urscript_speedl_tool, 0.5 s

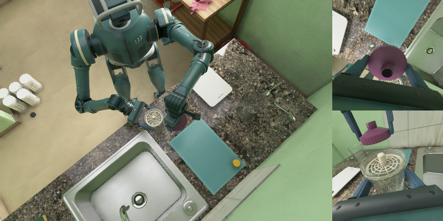R -98 1020 310, 89 27 -36, -38 1 -93, 78. L 7 940 284, 2 100 -2, -55 0 -83, 94. Base. Camera 2074, -4 94 33, 100 4 0

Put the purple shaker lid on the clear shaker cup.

speedl(in_tool([0.000, 0.000, 0.000, 0.00, 0.00, 0.00]), a=5) # right
rq_move(106) # right
speedl(in_tool([-0.165, 0.049, -0.003, 0.01, 0.01, -1.11]), a=5) # left
rq_move(67) # left
set_base([0.000, 0.000, 0.000])
